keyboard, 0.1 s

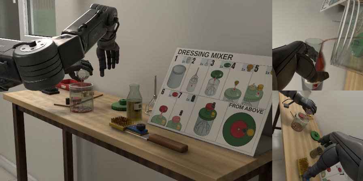R -100 182 1165, 1 100 9, 5 -9 99, 81, tips 13 -10 103, 18 89 104, 3 90 105, -11 90 102, -24 88 86. L -203 259 1509, 57 53 63, -76 63 16, 37, tips 16 -9 104, 18 -57 105, 4 -60 106, -11 -63 102, -23 -60 91. Base. Camera 394, 0 21 98, 100 -1 0

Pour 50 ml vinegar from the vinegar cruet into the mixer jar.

L> f1 k3 x15
